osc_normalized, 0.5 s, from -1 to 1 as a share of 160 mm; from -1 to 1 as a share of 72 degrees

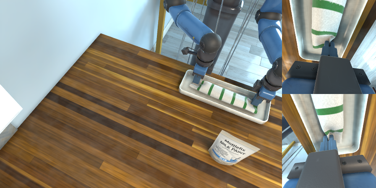R 318 20 30, 0 0 -100, 100 0 0, 5. L 317 281 29, 0 0 -100, -100 0 0, 4. Base. Camera 956 44 797, -50 -24 -84, -44 90 1

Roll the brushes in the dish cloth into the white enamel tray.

[0.002, 0.001, 0.005, 0.000, 0.000, 0.000, 0.58, 0.002, 0.000, 0.004, 0.000, 0.000, 0.000, 0.56, 0.000, 0.000, 0.000]
